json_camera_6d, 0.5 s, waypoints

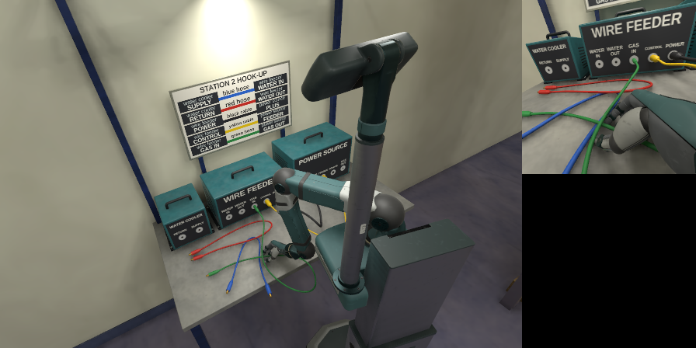R 18 396 1338, -66 70 29, -24 -56 80, 13, tips 16 27 125, 16 67 126, 6 44 74. Base. Camera 1977, -10 -80 -59
{"arm": {"position": [0.018, 0.396, 1.338], "rotation": [-0.715, -0.454, -0.532, -0.239, -0.557, 0.796], "gripper": 0.013, "thumb": [0.016, 0.027, 0.125], "index": [0.016, 0.067, 0.126], "middle": [0.006, 0.044, 0.074]}, "base": [0.000, 0.000, 0.000]}

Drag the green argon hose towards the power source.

{"arm": {"position": [0.018, 0.397, 1.339], "rotation": [-0.717, -0.452, -0.531, -0.239, -0.556, 0.796], "gripper": 0.005, "thumb": [0.014, 0.033, 0.124], "index": [0.015, 0.060, 0.126], "middle": [0.006, 0.044, 0.074]}, "base": [0.000, 0.000, 0.000]}
